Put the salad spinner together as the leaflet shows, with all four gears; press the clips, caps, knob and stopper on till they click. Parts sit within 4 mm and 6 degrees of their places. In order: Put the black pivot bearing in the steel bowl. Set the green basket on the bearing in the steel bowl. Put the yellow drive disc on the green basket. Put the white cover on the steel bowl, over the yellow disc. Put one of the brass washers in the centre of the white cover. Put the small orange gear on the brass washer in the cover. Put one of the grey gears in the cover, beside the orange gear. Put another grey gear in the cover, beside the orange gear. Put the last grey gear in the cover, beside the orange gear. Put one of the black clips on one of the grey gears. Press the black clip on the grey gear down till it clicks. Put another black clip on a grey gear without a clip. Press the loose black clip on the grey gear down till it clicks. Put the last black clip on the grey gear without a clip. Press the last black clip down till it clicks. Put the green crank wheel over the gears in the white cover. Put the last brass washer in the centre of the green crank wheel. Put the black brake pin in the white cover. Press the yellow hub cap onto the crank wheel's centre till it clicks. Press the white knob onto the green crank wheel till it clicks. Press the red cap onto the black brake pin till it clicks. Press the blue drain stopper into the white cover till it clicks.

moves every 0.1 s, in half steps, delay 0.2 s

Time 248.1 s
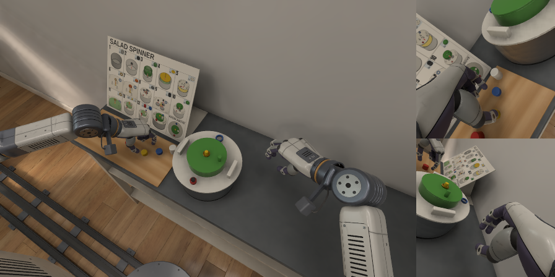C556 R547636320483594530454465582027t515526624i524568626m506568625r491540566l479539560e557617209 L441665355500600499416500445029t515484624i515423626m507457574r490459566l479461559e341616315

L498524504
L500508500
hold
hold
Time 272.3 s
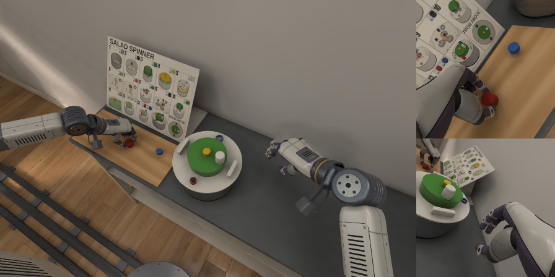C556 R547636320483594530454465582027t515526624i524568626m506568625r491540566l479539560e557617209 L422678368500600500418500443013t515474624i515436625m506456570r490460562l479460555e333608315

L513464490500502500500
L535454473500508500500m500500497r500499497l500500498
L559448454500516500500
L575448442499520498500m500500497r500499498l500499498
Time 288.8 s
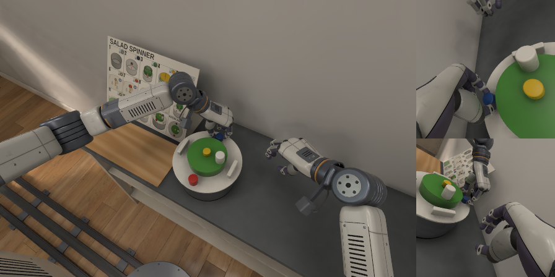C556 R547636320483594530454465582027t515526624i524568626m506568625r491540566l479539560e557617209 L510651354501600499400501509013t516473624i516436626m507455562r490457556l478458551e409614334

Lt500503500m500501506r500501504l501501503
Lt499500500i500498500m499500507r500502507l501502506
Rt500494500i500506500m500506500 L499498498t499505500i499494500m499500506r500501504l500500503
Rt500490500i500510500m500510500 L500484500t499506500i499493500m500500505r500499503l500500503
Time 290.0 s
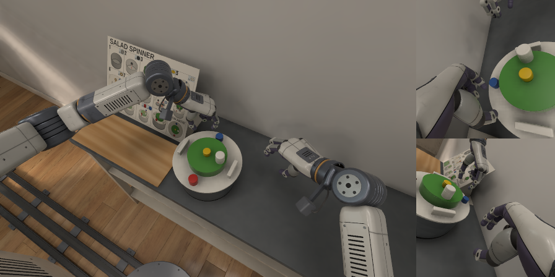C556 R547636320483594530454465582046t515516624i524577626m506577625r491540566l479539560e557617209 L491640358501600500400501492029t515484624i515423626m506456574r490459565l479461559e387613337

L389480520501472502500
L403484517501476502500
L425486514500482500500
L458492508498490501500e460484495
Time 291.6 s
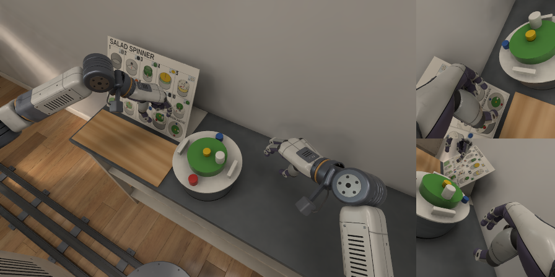C556 R547636320483594530454465582046t515516624i524577626m506577625r491540566l479539560e557617209 L461635363500600500406500466029t515484624i515423626m506456574r490460566l479461559e362609334

hold
hold
hold
hold
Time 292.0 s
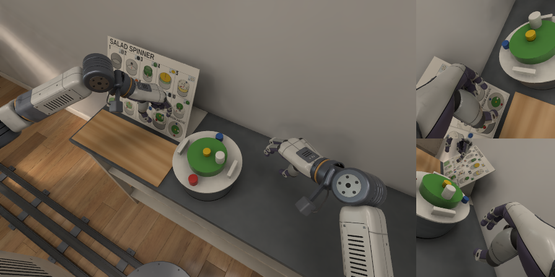C556 R547636320483594530454465582046t515516624i524577626m506577625r491540566l479539560e557617209 L460635363500600500406500466029t515484624i515423626m506456574r490460566l479461559e362609334

done
